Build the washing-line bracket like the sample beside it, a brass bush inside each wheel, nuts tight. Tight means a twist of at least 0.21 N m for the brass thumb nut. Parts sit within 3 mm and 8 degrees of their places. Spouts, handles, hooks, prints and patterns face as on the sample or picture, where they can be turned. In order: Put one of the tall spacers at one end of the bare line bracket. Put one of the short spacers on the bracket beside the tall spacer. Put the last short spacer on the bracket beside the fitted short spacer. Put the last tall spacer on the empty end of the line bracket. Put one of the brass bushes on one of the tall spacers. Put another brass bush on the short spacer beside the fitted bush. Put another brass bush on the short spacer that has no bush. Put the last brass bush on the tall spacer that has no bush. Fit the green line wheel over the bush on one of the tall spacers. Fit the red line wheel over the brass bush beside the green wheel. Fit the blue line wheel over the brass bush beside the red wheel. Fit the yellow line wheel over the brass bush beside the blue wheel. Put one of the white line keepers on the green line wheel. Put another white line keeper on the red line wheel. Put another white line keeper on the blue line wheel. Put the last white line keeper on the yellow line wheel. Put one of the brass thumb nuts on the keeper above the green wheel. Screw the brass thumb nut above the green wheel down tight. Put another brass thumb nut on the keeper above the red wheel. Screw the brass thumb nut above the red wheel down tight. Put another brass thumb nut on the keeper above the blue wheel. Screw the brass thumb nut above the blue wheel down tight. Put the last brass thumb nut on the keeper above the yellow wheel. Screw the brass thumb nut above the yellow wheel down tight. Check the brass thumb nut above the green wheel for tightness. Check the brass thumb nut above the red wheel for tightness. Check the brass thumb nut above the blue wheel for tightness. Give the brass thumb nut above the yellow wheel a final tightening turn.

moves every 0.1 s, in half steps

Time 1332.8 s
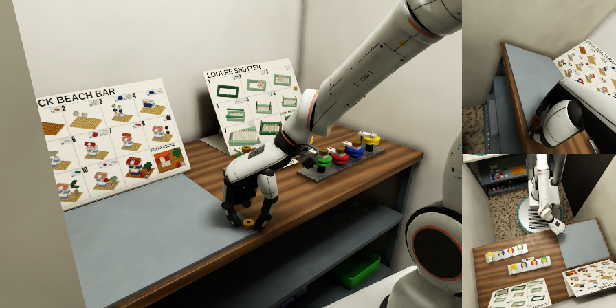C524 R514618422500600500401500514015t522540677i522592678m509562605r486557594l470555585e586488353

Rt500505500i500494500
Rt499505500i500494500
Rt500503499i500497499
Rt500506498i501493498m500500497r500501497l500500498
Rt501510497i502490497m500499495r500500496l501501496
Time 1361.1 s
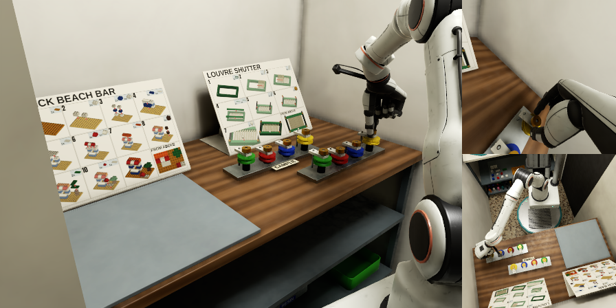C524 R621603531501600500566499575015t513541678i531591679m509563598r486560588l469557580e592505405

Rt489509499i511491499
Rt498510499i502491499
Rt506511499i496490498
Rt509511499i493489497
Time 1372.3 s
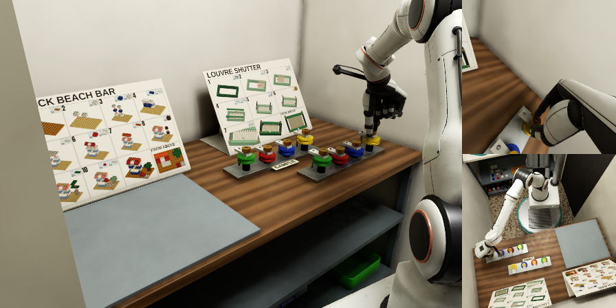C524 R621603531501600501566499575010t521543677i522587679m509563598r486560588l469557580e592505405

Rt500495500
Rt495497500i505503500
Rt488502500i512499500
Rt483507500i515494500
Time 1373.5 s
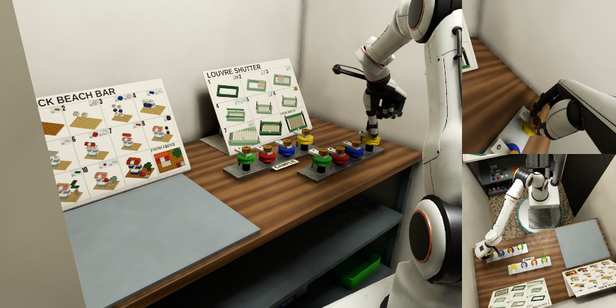C524 R621603531501600500566499575000t506550677i536580679m509563598r486560588l469557580e592505405

Rt513506498i494494497
Rt514507498i493494497
Rt513508498i492493497
Rt512510497i493491496
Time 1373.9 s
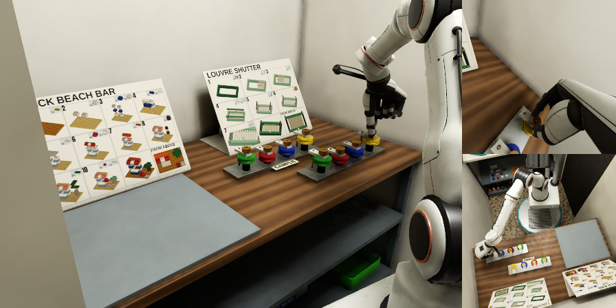C524 R621603531501600500566499575008t515545678i528586679m509563598r486560588l469557580e592505405

Rt510511497i495490497
Rt504500499i496500499
Rt502498500i499503500
Rt500496500i500504500
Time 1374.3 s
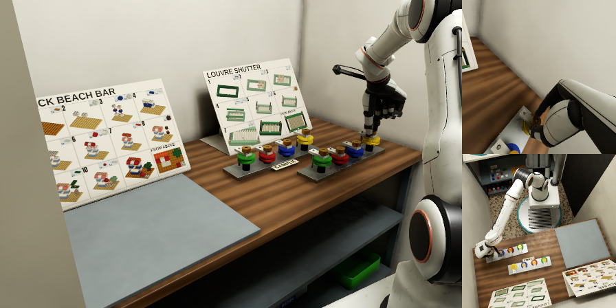C524 R621603531501600500566499575012t521542677i522588679m509563598r486560588l469557580e592505405

Rt497497500i503503500
Rt490500500i509501500
Rt485505500i515496500
Rt484509500i515492500
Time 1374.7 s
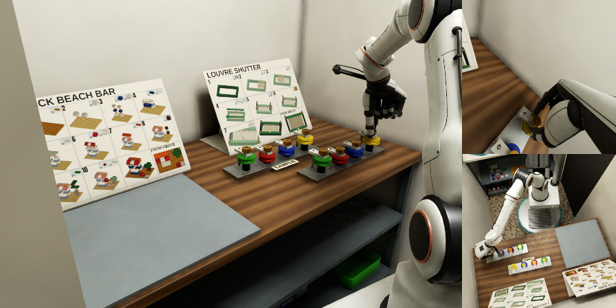C524 R621603531501600500566499575014t512541678i532590679m509563598r486560588l469557580e592505405

Rt490509499i509491499
Rt500510499i501491499
Rt507511499i495489498
Rt510511499i494489497
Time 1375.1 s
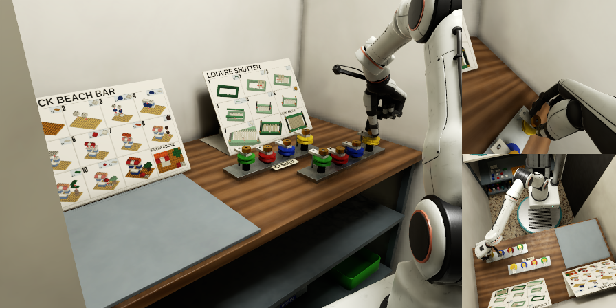C524 R621603531501600500566499575000t504551677i539578678m509563598r486560588l469557580e592505405

Rt510507500i495494498
Rt510506500
Rt511506499i495495498
Rt512506498i494495497
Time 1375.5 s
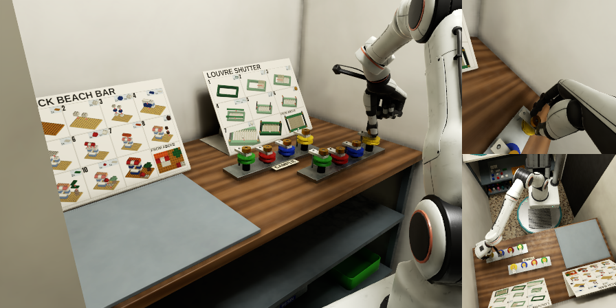C524 R621603531501600500566499575001t507549678i536580679m509563598r486560588l469557580e592505405

Rt513507498i493494497
Rt513508497i493493496
Rt512509497i493492497
R499498497t511510497i494491497
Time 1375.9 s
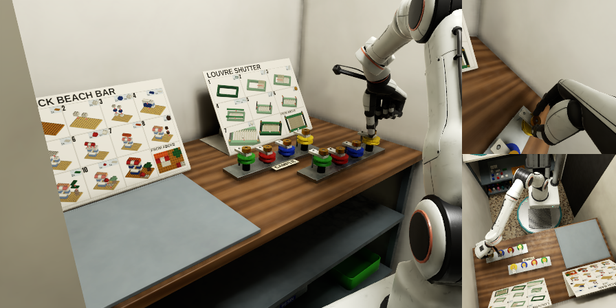C524 R621603531501600500566499575008t516545677i527585679m509563598r486560588l469557580e592505405

Rt510511497
Rt504498500i498502500
Rt502495500i500505500
Rt499495500i501505500
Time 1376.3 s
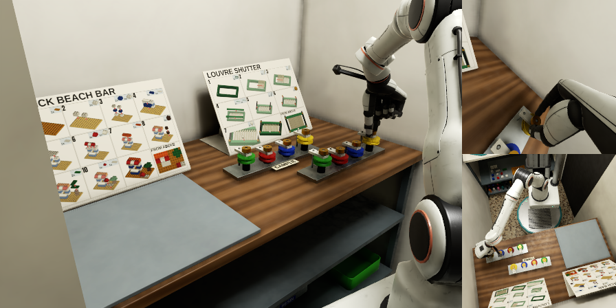C524 R621603531501600501566499575012t522542677i522589679m509563598r486560588l469557580e592505405

Rt493498500i506502500
Rt486503500i513498500
Rt483508500i516493500
R501498498t487509499i512491499
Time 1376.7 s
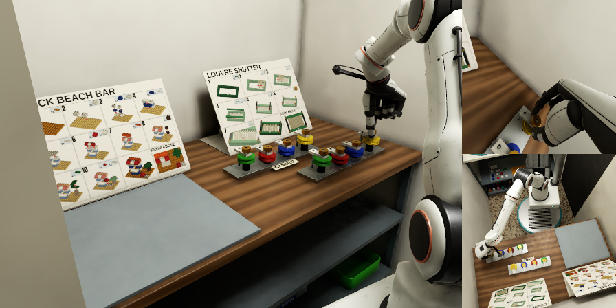C524 R621603531501600500566499575012t508543678i536588679m509563598r486560588l469557580e592505405

Rt496509499i504491499
Rt505510499i497490498
Rt509511499i494489497
Rt510507500i495493498
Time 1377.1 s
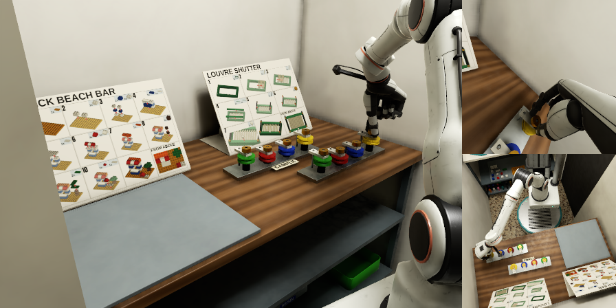C524 R621603531501600500566499575000t505551677i538578678m509563598r486560588l469557580e592505405

hold
Rt510506499i495494498
Rt511506498i494495497
Rt513506498i493495497
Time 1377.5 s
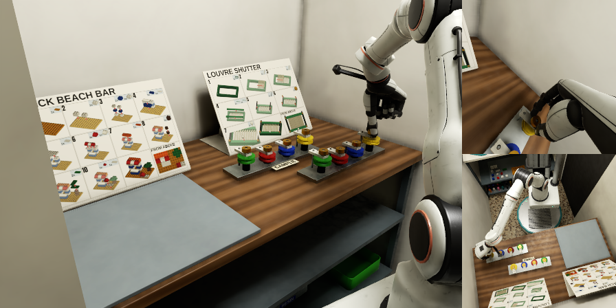C524 R621603531501600500566499575002t507549677i535581678m509563598r486560588l469557580e592505405

Rt514507498i493494497
Rt514509498i493493497
Rt513510497i494491497
Ri495490497
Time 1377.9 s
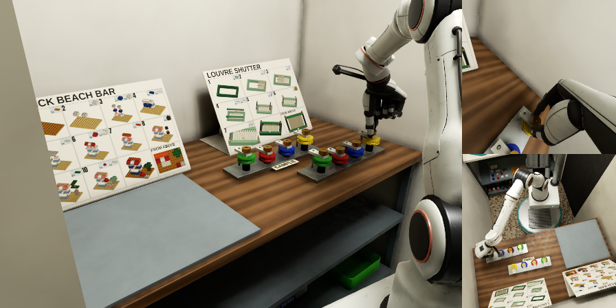C524 R621603531501600500566499575009t518544678i526586679m509563598r486560588l469557580e592505405

Rt504500500i497501500
Rt501497500i499503500
Rt500496500i500504500
Rt496497499i504503499
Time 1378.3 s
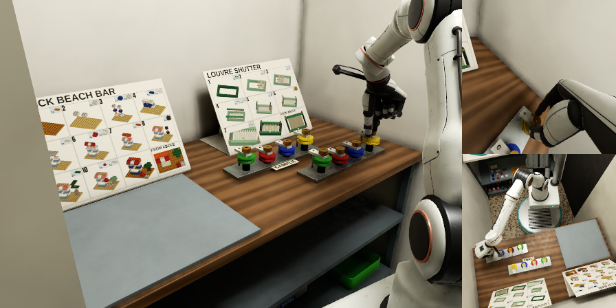C524 R621603531501600500566499575014t522541678i523590679m509563598r486560588l469557580e592505405

Rt489500500i510500500
Rt483506500i515495500
R499498497t484509500i514492500
Rt492510499i507491499
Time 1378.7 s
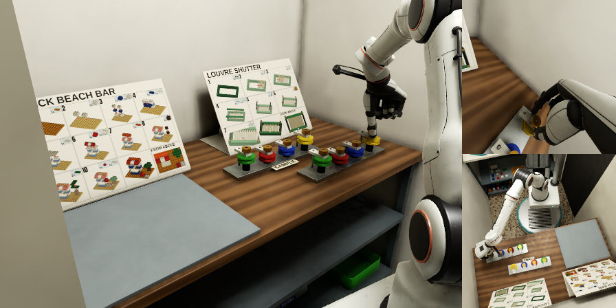C524 R621603531501600500566499575009t505544678i538586679m509563598r486560588l469557580e592505405

Rt502510499i500491498
Rt508511499i495489498
Rt509511499i494490498
Rt510507500i495494499
